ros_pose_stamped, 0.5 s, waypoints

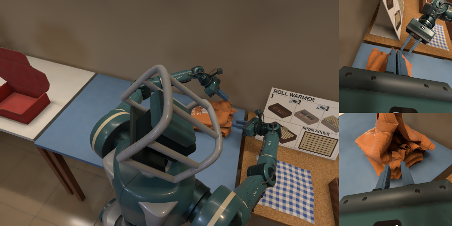R 647 -15 903, 8 87 -49, 100 -9 0, 24. L 664 91 1014, 32 -77 -56, -92 -39 0, 2. Base. Camera -206 -237 1808, 53 43 -73, 66 -75 4
right_pose: {position: {x: 0.6474, y: -0.0152, z: 0.9034}, orientation: {x: -0.637, y: -0.584, z: -0.373, w: 0.339}}
right_gripper: {position: 0.0244}
left_pose: {position: {x: 0.6644, y: 0.0912, z: 1.0141}, orientation: {x: 0.735, y: -0.488, z: 0.393, w: 0.261}}
left_gripper: {position: 0.0020}
base: {forward: 0.0000, left: 0.0000, turn_left: 0.000}

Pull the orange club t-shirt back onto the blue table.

right_pose: {position: {x: 0.6385, y: -0.0212, z: 0.9008}, orientation: {x: -0.638, y: -0.617, z: -0.331, w: 0.320}}
right_gripper: {position: 0.0352}
left_gripper: {position: 0.0012}
